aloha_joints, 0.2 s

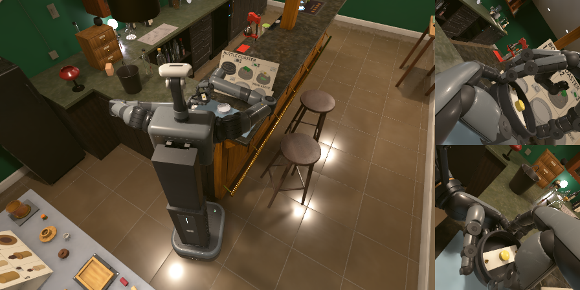R joints 63 53 -60 114 75 -57 8, 549 6 128, 3 1 -100, 43 90 2, 78, tips 16 4 124, 28 98 125, 6 99 124, -13 40 61. L joints 42 62 -69 122 139 35 22, 552 12 96, 32 -95 0, -94 -31 11, 66, tips 15 10 123, 28 -99 124, 6 -45 64, -14 -43 56. Torso joints 861. Base. Camera -642 -262 1131, 61 9 -78, 14 -99 0
[0.733, 1.080, -1.210, 2.123, 2.426, 0.611, 0.376, 0.69, 0.015, 0.010, 0.123, 0.028, -0.099, 0.124, 0.006, -0.045, 0.064, -0.014, -0.043, 0.056, 1.099, 0.921, -1.042, 1.991, 1.302, -0.989, 0.135, 0.81, 0.016, 0.004, 0.124, 0.028, 0.098, 0.125, 0.006, 0.099, 0.124, -0.013, 0.040, 0.061, 0.861, 0.000, 0.000, 0.000]

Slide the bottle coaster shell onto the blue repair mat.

[0.731, 1.081, -1.210, 2.124, 2.424, 0.610, 0.378, 0.70, 0.016, 0.011, 0.123, 0.029, -0.102, 0.125, 0.006, -0.045, 0.065, -0.013, -0.043, 0.056, 1.099, 0.921, -1.041, 1.992, 1.302, -0.989, 0.136, 0.66, 0.018, 0.024, 0.123, 0.027, 0.089, 0.127, 0.006, 0.086, 0.124, -0.013, 0.040, 0.059, 0.861, 0.000, 0.000, 0.000]
